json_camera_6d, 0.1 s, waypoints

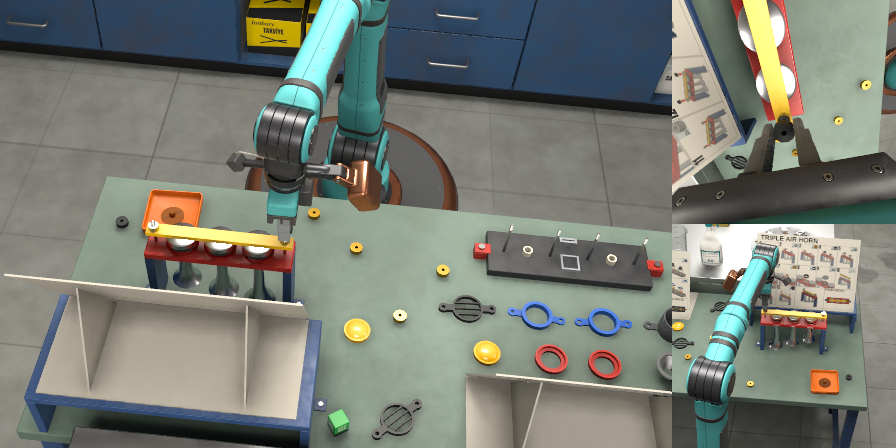R -87 6 1476, -5 64 77, 8 -76 64, 24. Camera 1374, 5 -64 -77
{"arm": {"position": [-0.087, 0.006, 1.476], "rotation": [-0.995, -0.094, 0.014, 0.081, -0.764, 0.640], "gripper": 0.024}}

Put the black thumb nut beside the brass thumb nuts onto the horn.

{"arm": {"position": [-0.088, 0.011, 1.482], "rotation": [-0.995, -0.097, 0.017, 0.085, -0.766, 0.637], "gripper": 0.014}}
